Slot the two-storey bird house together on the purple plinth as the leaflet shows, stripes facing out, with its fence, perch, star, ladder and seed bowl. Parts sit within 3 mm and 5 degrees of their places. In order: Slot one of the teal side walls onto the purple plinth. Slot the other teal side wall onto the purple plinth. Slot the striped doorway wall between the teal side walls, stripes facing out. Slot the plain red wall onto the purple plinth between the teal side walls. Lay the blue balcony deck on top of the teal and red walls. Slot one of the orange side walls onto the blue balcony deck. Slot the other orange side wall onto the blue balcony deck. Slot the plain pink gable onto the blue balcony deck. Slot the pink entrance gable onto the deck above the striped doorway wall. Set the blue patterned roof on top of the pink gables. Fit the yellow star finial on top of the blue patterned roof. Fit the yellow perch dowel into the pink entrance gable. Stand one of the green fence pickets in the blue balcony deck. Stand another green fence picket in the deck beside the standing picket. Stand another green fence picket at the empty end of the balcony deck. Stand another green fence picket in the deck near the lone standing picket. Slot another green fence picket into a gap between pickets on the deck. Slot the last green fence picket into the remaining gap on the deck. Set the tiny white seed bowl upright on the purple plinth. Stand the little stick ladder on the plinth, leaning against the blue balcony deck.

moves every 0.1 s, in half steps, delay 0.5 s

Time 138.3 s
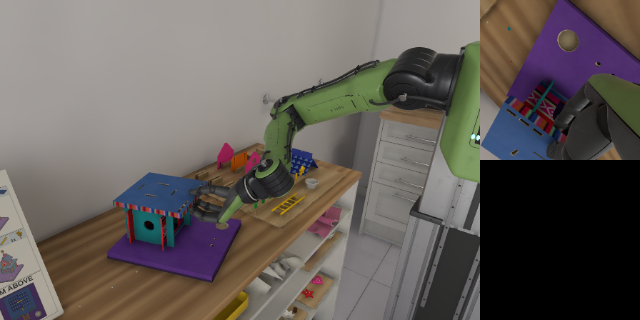C523 R475608438403496525498600507007t515533624i521555626m504555625r488553622e537567487

R502500500t499518494m500497499r501496498
hold
R502498500
hold
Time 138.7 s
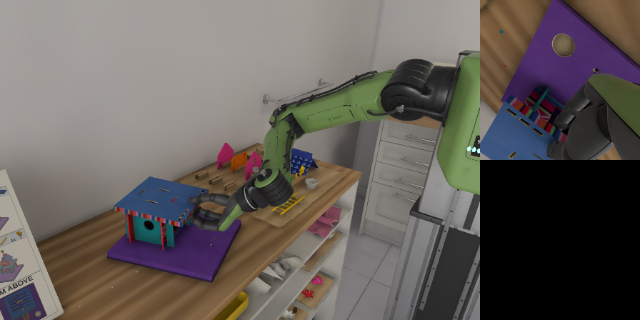C523 R475612438403496525498600507007t515533624i521555626m504555625r488554622e537571487

hold
hold
Rt500510497i500494498m500499499r500499499
Rt500500499i500499500m500499500r500499500
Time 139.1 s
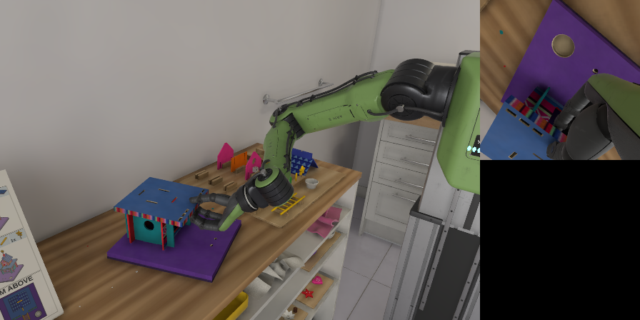C523 R475612438403497526498600507007t515533624i521555626m504555626r488553622e537571487

Rt500499500i500502500m500502500r500501500
Rt500498500i500503500m500503500r500503500
Rt500497500i500504500m500505500r500505500
Rt500493500i500510500m500510500r500512500
Rt500490500i500514500m500513500
